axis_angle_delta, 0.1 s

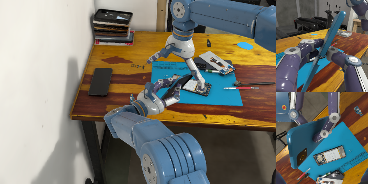R 656 -186 935, -2 11 -99, 99 11 0, 126, tips 0 -101 126, 12 102 128, -12 102 129. L 639 -179 907, -1 -100 0, -100 1 -3, 0, tips 0 6 144, 12 -4 146, -12 -13 146. Camera 220 331 1533, 54 -45 -71, -65 -76 -1

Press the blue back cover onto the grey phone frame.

right position: 0.0 0.0 -0.7; rotation: -0.74 -0.04 0.67 0.5; thumb: 0.0 -0.1 0.0; index: 0.0 0.0 0.0; middle: 0.0 0.0 0.0
left position: 0.0 -0.1 0.0; rotation: 0.00 -1.00 0.01 25.2; gripper: 0.0; thumb: 0.0 -0.7 -0.4; index: 0.0 0.9 -0.4; middle: 0.0 0.5 -0.2
